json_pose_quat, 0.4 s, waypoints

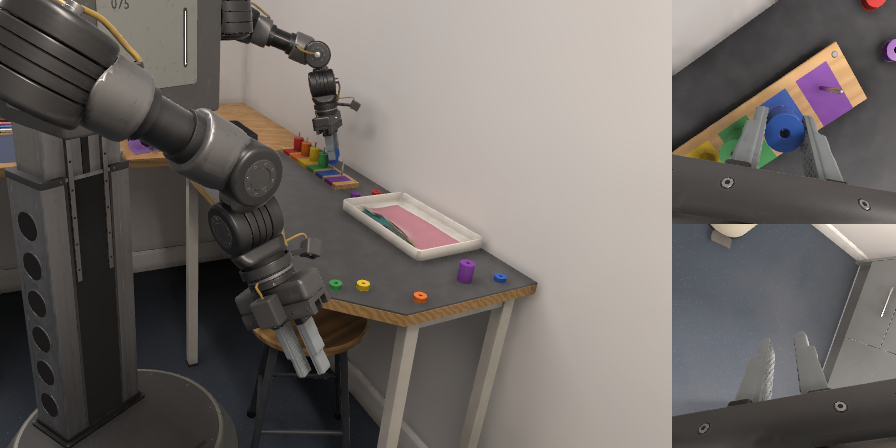R 608 -178 91, 52 5 -85, 84 10 53, 21. L 101 715 73, 26 7 -96, 25 -97 0, 31. Base. Camera 918 -718 563, -44 81 -40, 85 52 10
{"right": {"position": [0.608, -0.178, 0.091], "rotation": [0.184, 0.641, 0.717, 0.203], "gripper": 0.021}, "left": {"position": [0.101, 0.715, 0.073], "rotation": [0.019, -0.983, -0.126, -0.133], "gripper": 0.031}, "base": [0.000, 0.000, 0.000]}

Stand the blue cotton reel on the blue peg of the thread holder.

{"right": {"position": [0.608, -0.178, 0.090]}, "left": {"position": [0.102, 0.715, 0.047], "rotation": [0.020, -0.983, -0.126, -0.134], "gripper": 0.021}}
